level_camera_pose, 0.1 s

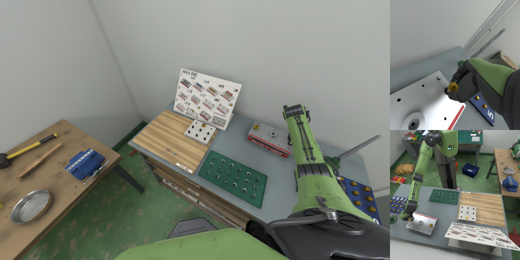R 543 584 415, 1 100 -1, 98 -2 -19, 21, tips 15 28 124, 23 64 125, 6 63 125, -10 43 56. Base. Camera 675, 0 77 64, 100 0 0
R636646354501600499598498481021t500500500i500500500m500500500r500500500 B500500500

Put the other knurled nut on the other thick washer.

R636647354502600500598498482006t500515496i499492498m500492497
